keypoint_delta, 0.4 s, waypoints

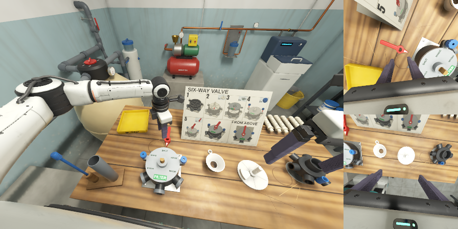R 335 308 120, 0 100 0, 99 0 -16, 128. L -48 483 342, -2 100 -2, 40 -1 -92, 46. Base. Head 9 46. Camera 587, 0 72 69, 100 0 0

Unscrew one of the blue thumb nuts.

R500499500 L483492471451498499542500505 B500500500 E501500
